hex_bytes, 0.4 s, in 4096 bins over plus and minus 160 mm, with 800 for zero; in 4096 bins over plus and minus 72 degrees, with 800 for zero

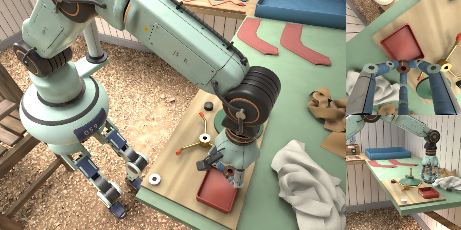R 110 504 263, 0 100 1, -4 -1 100, 26, tips 0 -21 146, 18 10 146, -18 10 145. Base. Camera 1417, -5 74 67, 100 6 0

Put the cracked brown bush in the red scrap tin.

85F6FE8568037F77EFECB800800800800800800800800800800800800
